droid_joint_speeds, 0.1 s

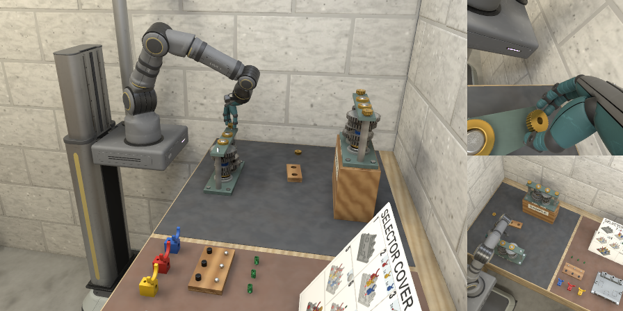R joints 41 27 44 100 10 82 -128, 392 39 991, 1 -3 -100, -62 78 -3, 34, tips 12 16 105, 20 63 105, 5 62 105. Torso joints 555. Base. Camera 681 -1293 1478, -19 89 -41, 98 21 0

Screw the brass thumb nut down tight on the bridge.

[0.16, -0.25, 0.10, 0.40, 0.22, -0.13, -0.15, 0.58, 0.000, 0.000, 0.000, 0.000, 0.000, 0.000, 0.000, 0.000, 0.000, 0.000, 0.000, 0.000, 0.00]
